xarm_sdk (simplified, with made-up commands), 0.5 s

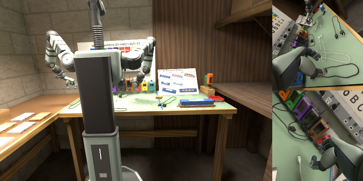R 458 -199 120, 25 12 -96, 94 21 27, 14, tips 14 21 91, 14 58 91, 5 37 62, -9 34 55. L 334 381 175, 0 0 -100, -42 91 0, 38, tips 13 -14 104, 20 -65 105, 6 -65 105, -8 -34 55. Base. Camera -859 -273 447, 97 6 -25, 4 -100 -5
right.set_servo_cartesian([458.3, -199.4, 120.2, 164.6, -3.3, 103.2])
right.set_gripper_position(145)
right.move_thumb(14.3, 20.9, 90.7)
right.move_index(14.4, 57.7, 91.3)
right.move_middle(4.7, 36.8, 62.2)
right.move_ring(-8.8, 34.0, 54.9)
left.set_servo_cartesian([333.8, 381.2, 174.9, -180.0, 0.2, -155.5])
left.set_gripper_position(404)
left.move_thumb(12.6, -14.0, 104.4)
left.move_index(20.0, -65.0, 105.1)
left.move_middle(5.5, -64.9, 104.9)
left.move_ring(-8.3, -34.0, 55.2)
base.move(0.0, 0.0, 0.0)

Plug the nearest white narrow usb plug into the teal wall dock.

right.set_servo_cartesian([458.6, -202.4, 95.0, 166.6, -9.4, 81.3])
right.set_gripper_position(146)
right.move_thumb(14.3, 20.8, 90.7)
right.move_index(14.1, 57.3, 91.4)
right.move_middle(4.7, 36.9, 62.4)
right.move_ring(-8.7, 34.0, 55.0)
left.set_servo_cartesian([334.5, 381.2, 174.7, -180.0, 0.2, -155.5])
left.set_gripper_position(406)
left.move_index(20.0, -64.8, 105.1)
left.move_middle(5.8, -65.1, 104.7)
left.move_ring(-8.3, -34.0, 55.3)
